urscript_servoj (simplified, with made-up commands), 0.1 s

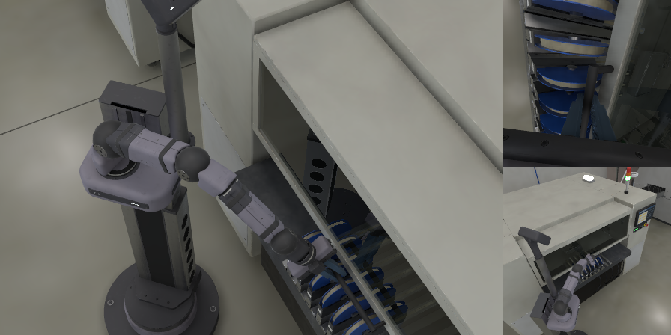R joints -74 65 57 41 36 4, 143 692 999, -24 55 -80, -58 58 57, 15. Torso joints 936. Camera 1128 738 2848, -56 -17 -81, -30 95 0
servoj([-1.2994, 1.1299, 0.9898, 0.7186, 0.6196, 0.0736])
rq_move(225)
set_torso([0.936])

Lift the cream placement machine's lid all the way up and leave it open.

servoj([-1.2479, 1.0361, 1.1257, 0.8174, 0.6204, -0.0474])
rq_move(255)
